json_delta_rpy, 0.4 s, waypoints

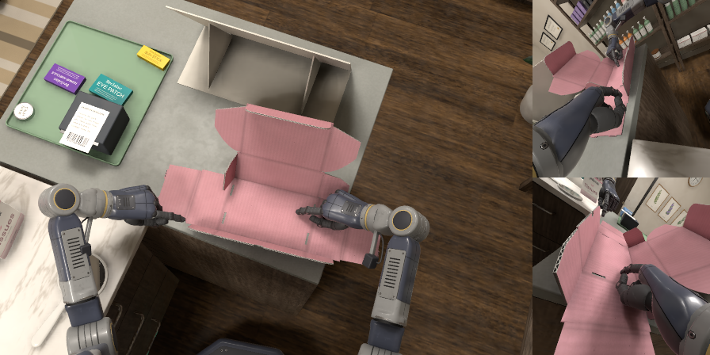R 537 -136 876, 0 28 -96, 31 91 27, 0, tips 33 78 94, 29 110 121, 6 40 64, -10 37 58, -22 37 54. L 457 251 914, 9 -23 -97, -32 92 -25, 0, tips 32 -78 94, 29 -110 122, 5 -40 64, -10 -38 59, -22 -38 55. Base. Camera 190 -58 2096, 33 6 -94, 19 -98 0

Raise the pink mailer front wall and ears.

{"right": {"position": {"x": -3.7, "y": -2.8, "z": -15.6}, "rotation": {"roll": -3.4, "pitch": 1.1, "yaw": 0.6}, "thumb": {"thumb_x": -0.1, "thumb_y": 0.1, "thumb_z": -0.2}, "index": {"index_x": -2.6, "index_y": -29.1, "index_z": 5.3}, "middle": {"middle_x": 0.2, "middle_y": 0.1, "middle_z": 0.1}, "ring": {"ring_x": -0.1, "ring_y": 0.1, "ring_z": -0.2}, "little": {"little_x": 0.1, "little_y": 0.0, "little_z": 0.0}}, "left": {"position": {"x": -12.1, "y": -35.1, "z": 1.4}, "rotation": {"roll": 3.6, "pitch": 1.8, "yaw": -1.7}, "thumb": {"thumb_x": -0.1, "thumb_y": 0.7, "thumb_z": 0.3}, "index": {"index_x": 0.0, "index_y": -0.2, "index_z": -0.1}, "middle": {"middle_x": 0.0, "middle_y": 0.0, "middle_z": 0.7}, "ring": {"ring_x": 0.0, "ring_y": 0.0, "ring_z": -0.1}, "little": {"little_x": 0.4, "little_y": 0.4, "little_z": 0.3}}}
